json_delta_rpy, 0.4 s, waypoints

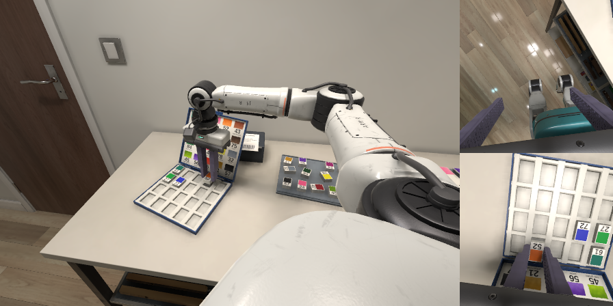R 461 -444 43, 0 0 -100, 99 12 0, 25. L 288 100 318, 0 0 -100, 0 -100 0, 128. Base. Head -55 35. Camera 121 -72 477, 47 -67 -57, -82 -57 0

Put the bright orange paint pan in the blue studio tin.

{"right": {"position": {"x": 0.7, "y": 0.6, "z": -15.8}, "grip": 0.27}, "head": {"pan": 0.1, "tilt": 0.0}}
